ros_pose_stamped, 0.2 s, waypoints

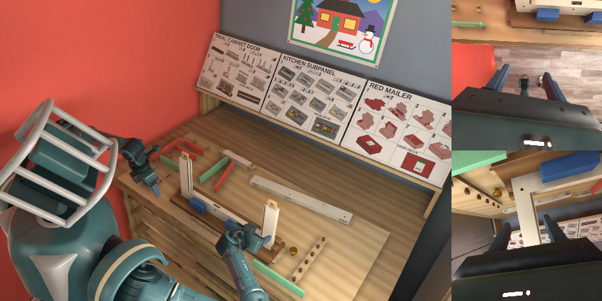R 533 -259 165, 85 0 -53, 0 100 0, 66. L 405 135 231, 25 -1 -97, -18 -98 -4, 69. Base. Camera -204 -673 1154, 63 49 -61, 63 -78 3
right_pose: {position: {x: 0.5326, y: -0.2594, z: 0.1653}, orientation: {x: -0.001, y: 0.873, z: 0.002, w: 0.487}}
right_gripper: {position: 0.0661}
left_pose: {position: {x: 0.4046, y: 0.1352, z: 0.2306}, orientation: {x: -0.988, y: 0.090, z: -0.124, w: 0.007}}
left_gripper: {position: 0.0691}
base: {forward: 0.0000, left: 0.0000, turn_left: 0.000}

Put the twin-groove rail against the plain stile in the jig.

right_pose: {position: {x: 0.5332, y: -0.2598, z: 0.1653}, orientation: {x: -0.001, y: 0.874, z: 0.002, w: 0.487}}
left_pose: {position: {x: 0.4050, y: 0.1351, z: 0.2301}, orientation: {x: -0.988, y: 0.089, z: -0.124, w: 0.007}}
base: {forward: 0.0001, left: 0.0000, turn_left: 0.000}
